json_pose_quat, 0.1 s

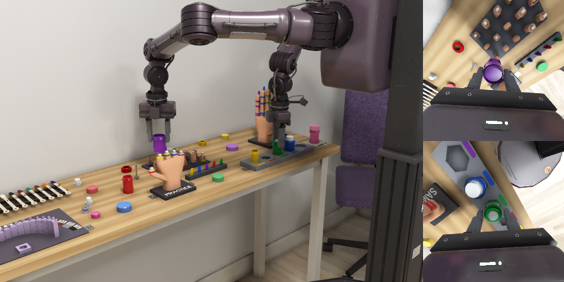R 366 14 825, 0 0 -100, -86 51 0, 47. L 525 422 891, 0 0 -100, -75 -66 0, 46. Base. Camera -686 1259 1364, 71 -63 -31, -66 -75 -1
{"right": {"position": [0.366, 0.014, 0.825], "rotation": [0.002, -0.497, 0.868, 0.001], "gripper": 0.047}, "left": {"position": [0.525, 0.422, 0.891], "rotation": [0.002, 0.911, -0.412, 0.000], "gripper": 0.046}, "base": [0.000, 0.000, 0.000]}

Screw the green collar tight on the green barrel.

{"right": {"position": [0.366, 0.013, 0.826], "rotation": [0.001, -0.637, 0.771, 0.002], "gripper": 0.035}, "left": {"position": [0.526, 0.422, 0.892], "rotation": [0.001, 0.911, -0.412, 0.001], "gripper": 0.042}}
